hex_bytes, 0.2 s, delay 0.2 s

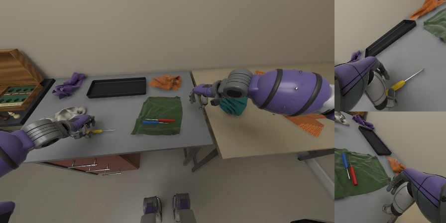R 146 429 347, 0 100 0, -57 0 82, 34, tips 15 22 124, 24 72 126, 6 71 125, -10 40 66. L -373 512 246, 0 100 0, 9 0 -100, 15, tips 17 -26 106, 17 -68 108, 6 -44 74, -10 -40 66. Base. Head -5 55. Camera 1341, 0 82 57, 100 0 0

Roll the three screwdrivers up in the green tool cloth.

800800800800800800A4A8008008008008008008008008008008008007FE80082A800800800D71800800800800800800800800800800800800800800800800800
